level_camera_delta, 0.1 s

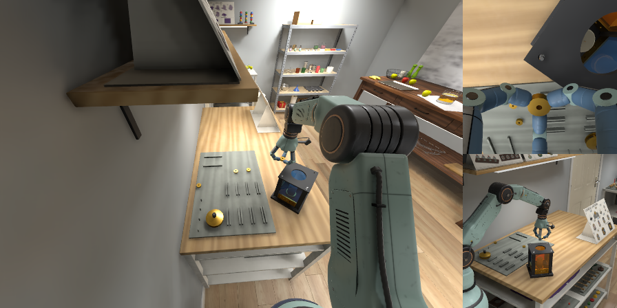R 249 526 550, 0 100 0, -52 0 -86, 20, tips 0 -19 131, 15 9 131, -15 9 131. Base. Head -5 41. Camera 712, 0 66 75, 100 0 0

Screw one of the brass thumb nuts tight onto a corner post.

R531492494499482499485t500506497i491495495m509495494 B500500500
